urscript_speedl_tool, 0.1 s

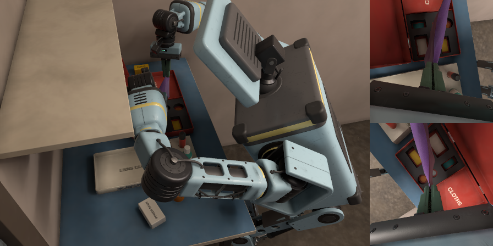R -68 758 989, -2 98 -19, -99 1 16, 3. L -103 766 790, 8 90 44, 99 -2 -15, 2. Base. Camera 951, 0 72 69, 100 -1 0

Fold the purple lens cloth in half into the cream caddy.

speedl(in_tool([0.159, -0.098, 0.046, -0.24, 0.16, 0.54]), a=5) # right
rq_move(242) # right
speedl(in_tool([-0.154, -0.012, -0.064, -0.15, -0.13, 0.56]), a=5) # left
rq_move(255) # left
set_base([0.000, 0.000, 0.00])
